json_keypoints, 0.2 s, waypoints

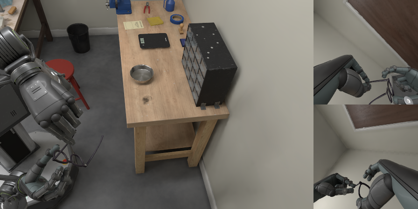R 736 -20 498, 19 75 64, 90 -39 19, 62, tips 18 15 148, 28 94 149, 8 95 149, -12 49 77, -25 47 71. L 749 25 571, 38 11 -92, -90 28 -33, 0, tips 18 -45 148, 19 -64 150, 8 -53 79, -12 -49 71, -26 -48 64. Camera 1079 -109 1094, -33 53 -78, 81 59 6
{"right": {"points": [713.1, -110.0, 421.7, 699.0, -4.3, 490.3, 773.0, -36.7, 506.1], "thumb": [17.8, 14.6, 148.2], "index": [28.1, 94.5, 149.4], "middle": [7.6, 94.8, 149.0], "ring": [-11.6, 49.0, 77.4], "little": [-24.9, 46.6, 70.8]}, "left": {"points": [704.4, 12.0, 681.6, 740.5, 28.0, 567.9, 758.5, 22.3, 574.6], "thumb": [18.0, -44.7, 148.0], "index": [19.5, -64.0, 150.0], "middle": [7.9, -52.5, 78.8], "ring": [-12.1, -48.6, 70.9], "little": [-25.7, -48.0, 63.9]}}

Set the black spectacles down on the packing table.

{"right": {"points": [711.9, -112.9, 419.6, 697.9, -7.2, 488.2, 771.7, -39.4, 503.9], "thumb": [18.0, 14.4, 148.2], "index": [28.1, 94.7, 149.4], "middle": [7.6, 94.9, 149.0], "ring": [-11.7, 48.3, 78.1], "little": [-24.6, 46.7, 70.9]}, "left": {"points": [708.2, 18.6, 683.8, 743.9, 35.3, 570.0, 762.0, 29.9, 576.7], "thumb": [18.1, -49.3, 146.2], "index": [20.4, -58.2, 148.2], "middle": [7.9, -52.0, 79.4], "ring": [-12.4, -48.9, 70.8], "little": [-25.2, -47.9, 64.2]}}
